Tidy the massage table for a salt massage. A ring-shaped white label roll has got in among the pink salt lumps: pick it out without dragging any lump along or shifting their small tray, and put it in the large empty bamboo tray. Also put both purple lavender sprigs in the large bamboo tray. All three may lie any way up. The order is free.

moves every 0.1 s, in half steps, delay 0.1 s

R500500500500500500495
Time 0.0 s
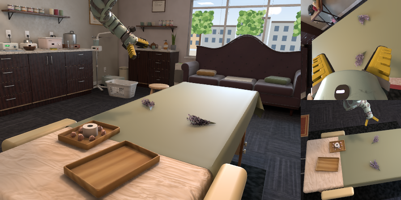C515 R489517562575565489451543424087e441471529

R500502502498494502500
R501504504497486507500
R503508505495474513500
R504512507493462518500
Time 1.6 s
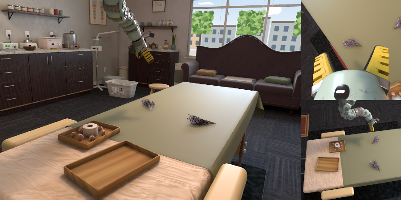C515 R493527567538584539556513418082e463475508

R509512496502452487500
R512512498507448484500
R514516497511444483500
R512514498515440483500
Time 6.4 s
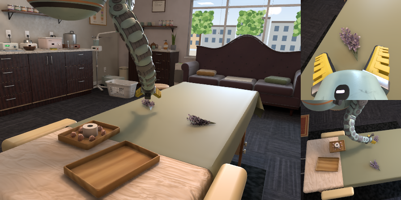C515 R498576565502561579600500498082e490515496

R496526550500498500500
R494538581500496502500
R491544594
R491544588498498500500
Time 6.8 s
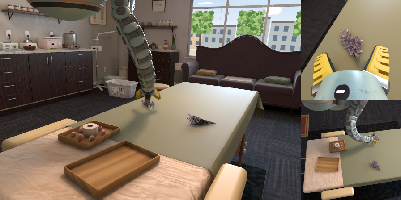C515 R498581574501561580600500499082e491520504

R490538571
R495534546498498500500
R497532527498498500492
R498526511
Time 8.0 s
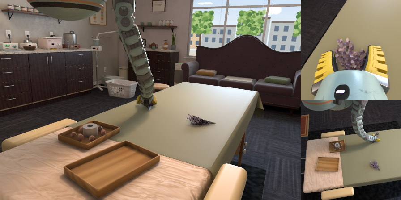C515 R497593591499561579600501501065e488529525

R500500500500500500490
R500500500500500500490
R500498500500500500490
R502488500
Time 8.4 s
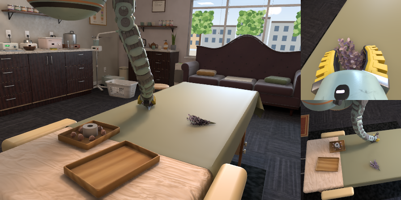C515 R497593591499561579600501501058e488529525

R504474501
R504454501500502500500
R504440499
R502434500502500500500
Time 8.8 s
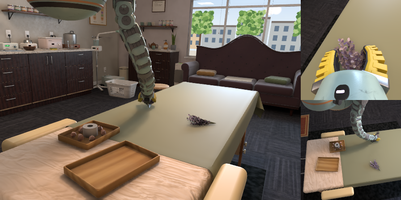C515 R497588591499562579600500500057e491526522

R502444500
R500468500
R500488502
hold
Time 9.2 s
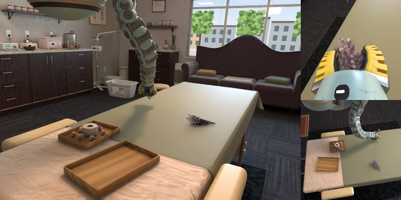C515 R497577590499561579600501501057e497520517

R502500500
hold
hold
R512496498500510500500
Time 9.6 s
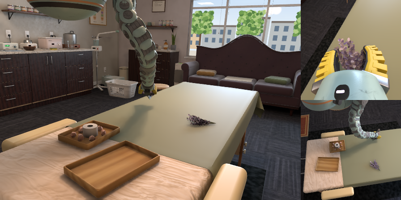C515 R497577591499561579600501501057e497520517

R524494495500520500500
R538492488500532500500
R550490484502540500500
R563488477500550498500
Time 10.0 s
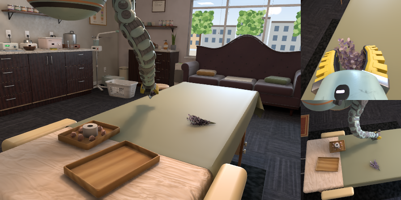C515 R501576590509561579599501489057e494520515

R568488474500554498500
R570486471502556500500
R568484466502558500500
R569486457500558498500e445514511
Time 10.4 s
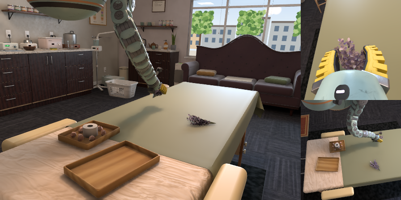C515 R514573585536561571589501455057e486521513

R566484456500558498500
R566484452500558500500
R564484446500558500500
R563486438500558498500
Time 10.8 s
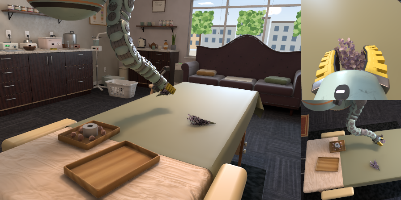C515 R528570576561561551564501423057e478523516

R560486433500558498500
R557484429500558498500e485506536
R558482423500558498500e495504534
R553482418500558498500e504502530
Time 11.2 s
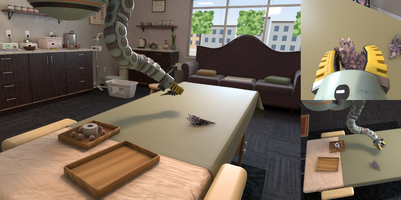C515 R541567562576561524529501404057e474524521

R549482410498558500500e515500523
R543482403498558500500e520498518
R540480398500558500500e525496513
R533480391500558498500
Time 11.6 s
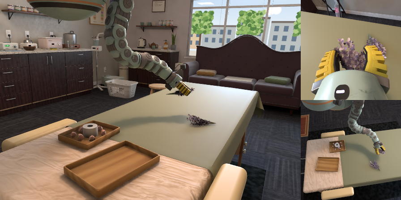C515 R551564544579561492490501401057e476524526

R526480387500556498500
R517482382498554500500
R512480379498552500500
R502480381498548500500
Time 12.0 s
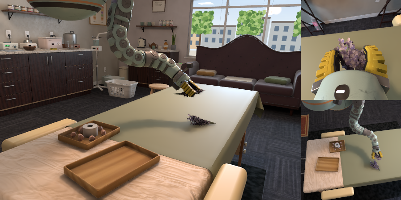C515 R556560522571560463453501412057e482523525

R494480381500546500500
R484482381500544500500e515492472
R478482382498540498500e510492471
R468484384498538500500e503490467
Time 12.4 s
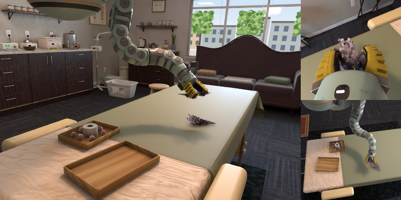C515 R555556497555560442427501431057e487521519

R460482386500536500500
R455482389500534500500
R448482394500530500500
R440482398498528500500
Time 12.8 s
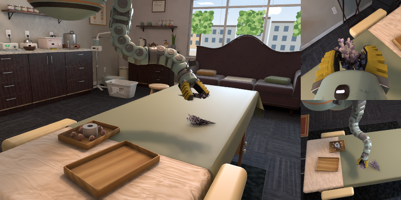C515 R548553474539560430412501452057e487519512

R432482400498528500500
R427484405500526500500
R422484410500524498500e466488466
R415484415498522500500e459488470
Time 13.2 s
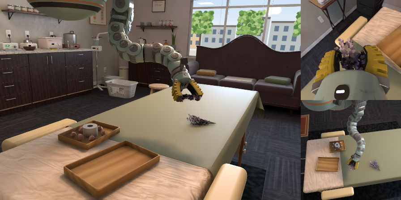C515 R535549454524560424405500470057e482515502

R410484420498522500500e457486470
R405484426500520500500e453482471
R402484428500520500500
R397484435498518500500
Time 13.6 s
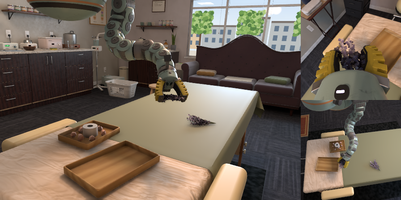C515 R517546437513560421401500484057e473512496

R396486442498518500500
R390486451500516500500
R391484455500516500500
R399486464498514500500e451486500
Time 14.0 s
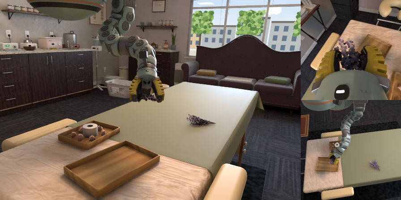C515 R496543425503560420400500497057e462507492

R410488471498512498500e462500506
R427490480500510498500e469500508
R440492486500508500500e475494505
R460496492e482496504
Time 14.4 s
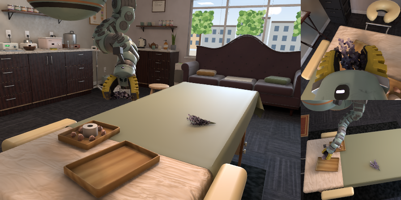C515 R477541419496559420400501506057e453505492

R475498497500504500500e491502504
R487500498500502500500e499508504
Re503508504
hold
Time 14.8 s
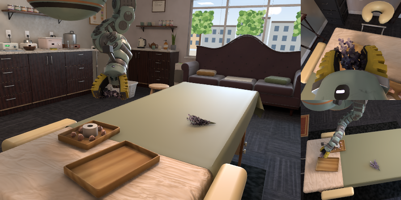C515 R471540418494560420400501509057e451505493

hold
hold
R500502500
R500512500e500512500
R500526500e500528500
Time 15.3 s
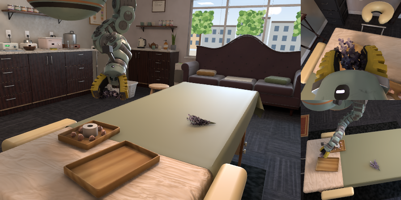C515 R471540418494559420400501508057e451506494

R500540500e500542500
R500550500e502548500
R500554500e502550502
R500552500e502548502
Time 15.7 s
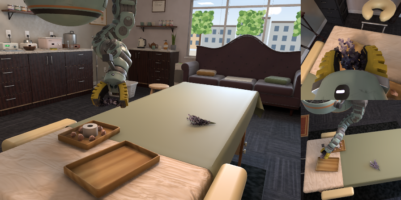C515 R471548418494560420400501508057e452513494

R500544500e500544500
R500540500e500542500
R500540500e500542500
R500544500e500542500
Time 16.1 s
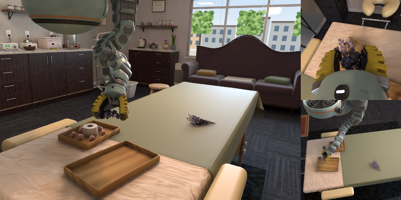C515 R471557418494559420400501508057e452523494

R500544500e500542500
R500542500e500540500
R500538500e500538500
R500536500e500536498
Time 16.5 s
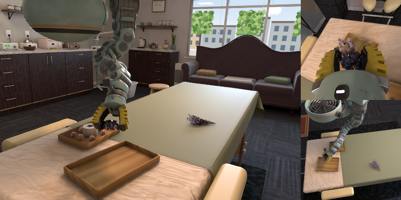C515 R471566418494559420400501508057e452531494

R500536500e500538500
R500538500e500540500
R500532500e498536498
R500520500e496526499
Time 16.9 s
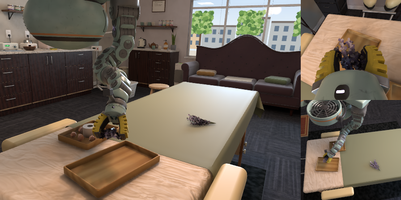C515 R471574418494559420400501508057e452539494

hold
hold
hold
hold
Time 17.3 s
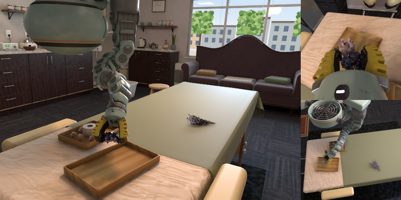C515 R471576418494559420400501508057e451542494

hold
R501508484
R501518465500498500500
R501528445
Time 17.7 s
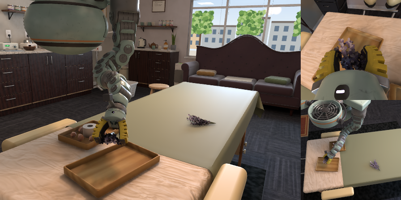C515 R471577416494560420400500508057e452542493

R502534440500496502500
R503544454
R503546475
R501546496
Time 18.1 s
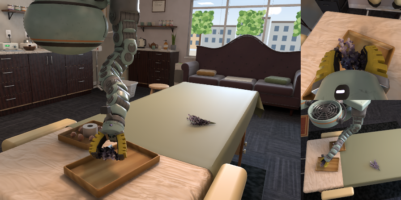C515 R471585405495560420400500507057e459544485

R502536502
R502526502
R500518500500500500510
R498508500500500500508
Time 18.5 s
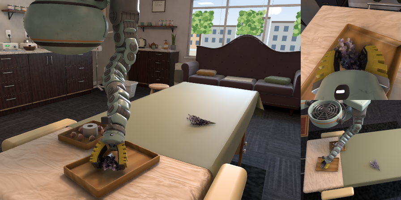C515 R471591404495559420400500507057e463548484

hold
hold
hold
R500500500
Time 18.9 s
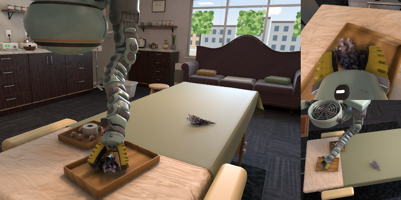C515 R471592405495559420400500507069e463548484

hold
hold
R500498500
R500488500e502492502
R500472500e502476502
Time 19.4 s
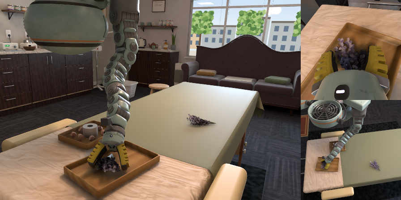C515 R471592405495559420400500506069e463548484

R500456500e500460500
R500448500e496454501
R498448500e496454501
R498452500e498454500
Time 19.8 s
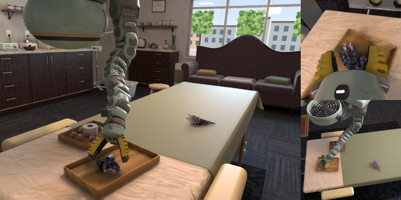C515 R471584405495559420400500506069e463541485

R500456500e500454500
R502454500e502454500
R502454500e500454500
R500456500e500456500
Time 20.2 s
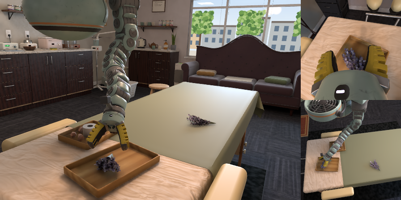C515 R471574405495559420400500506069e463532485

R500458500e500456500
R500456500e500456500
R500460500e502458500
R500470500e508462498
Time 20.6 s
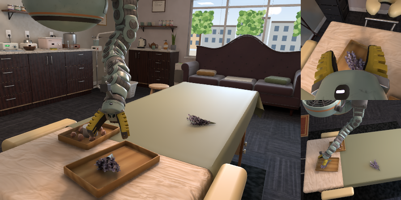C515 R471565405495559420400500506069e463523485

R500484500
hold
hold
hold
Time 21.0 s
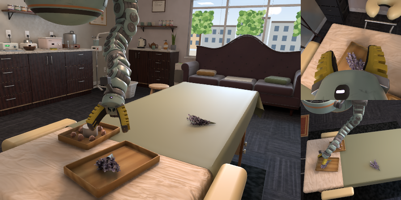C515 R471561405495559420400500506069e464518485

R500500500
hold
R511502502500496500500
R537502509500488500500
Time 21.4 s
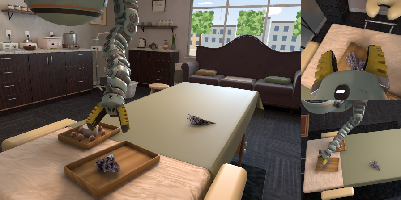C515 R471561405495559420400500507069e463518485

R565504519500478500500
R592508528500470500500
R607510533502464500500
R615508535502462500500
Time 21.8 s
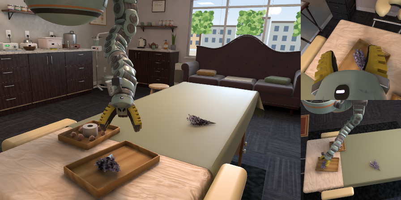C515 R482562408505559420400500493069e465519487

R614508540500460500513
R612510546500460500500e528510515
R609510551500460498500
R605510556500460498500
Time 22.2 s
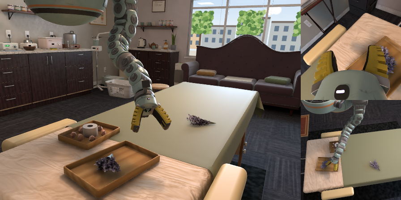C515 R506564416526560424406499467070e470520489

R599514563502458500500e519496502
R594514571502458502500e516488499
R591512575500460500500e516488499
R587510584500460498500
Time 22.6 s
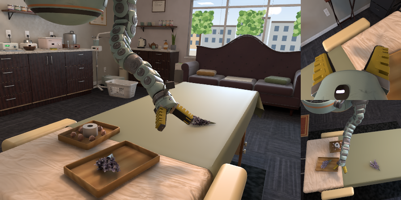C515 R526567429547560435419500441082e475520490

R576512591500460500500
R565512599502462500500
R559510606502464500500
R545512611502464500500
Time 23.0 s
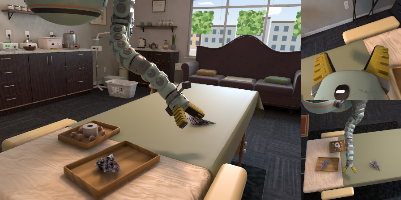C515 R542569447563560450438500421082e477520492

R531514612500466500500
R522514618500468500500
R514512620500470500500
R504512620502472500500
